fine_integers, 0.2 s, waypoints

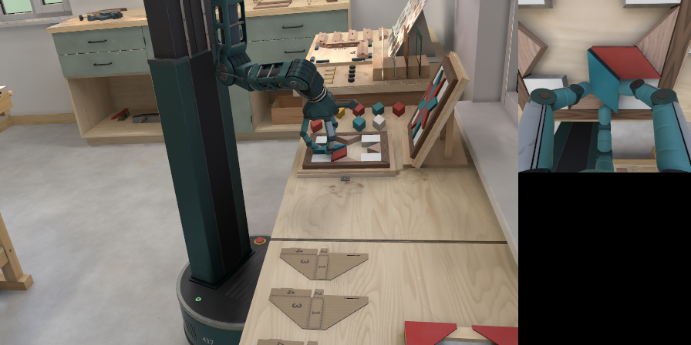R 316 26 46, 1 1 -100, -13 -99 -1, 36, tips 0 -29 152, 25 15 152, -18 11 149. Base. Camera 964 -1175 635, -53 73 -43, 83 55 -11
31649,2619,4577,-31238,2087,-163,3630,0,-2899,15240,2540,1467,15216,-1821,1051,14925,0,0,0

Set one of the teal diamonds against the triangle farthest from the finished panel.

31666,2618,4600,-31237,2089,-168,3691,0,-2999,15240,2640,1467,15216,-1834,1063,14911,22,0,-1
